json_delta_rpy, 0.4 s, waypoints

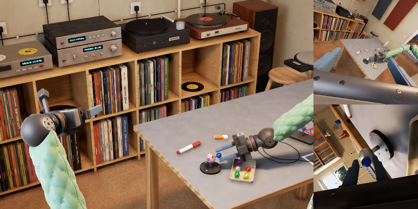R 580 -523 68, 83 44 -34, -42 11 -90, 32. L 843 74 511, -1 -98 -20, -96 -5 29, 110. Camera 107 1154 1185, 37 -81 -45, -91 -41 -1

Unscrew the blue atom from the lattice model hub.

{"right": {"position": {"x": 0.4, "y": -0.4, "z": -0.7}, "rotation": {"roll": -0.7, "pitch": -0.3, "yaw": 0.5}, "grip": 0.11}, "left": {"position": {"x": 0.2, "y": 0.0, "z": -0.1}, "rotation": {"roll": -0.1, "pitch": -0.1, "yaw": 0.0}}}
